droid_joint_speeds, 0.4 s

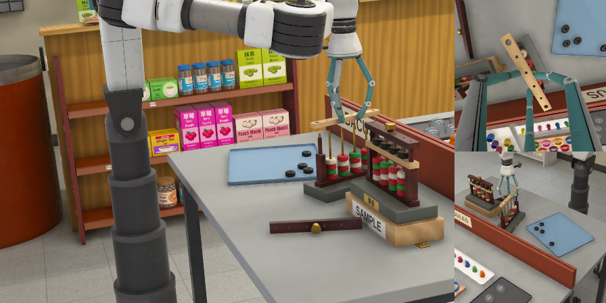R joints 76 41 -79 114 81 -96 22, 530 -131 1041, -1 0 -100, 64 77 0, 37, tips 0 -29 200, 14 8 200, -27 14 200. Torso joints 484. Base. Camera -75 -1769 1468, 18 95 -28, 98 -20 -8

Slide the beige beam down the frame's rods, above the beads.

[0.00, -0.01, 0.00, -0.02, -0.01, 0.00, -0.01, 0.87, 0.000, 0.000, 0.000, 0.000, 0.000, 0.000, 0.000, 0.000, 0.000, 0.000, 0.000, 0.000, 0.000]
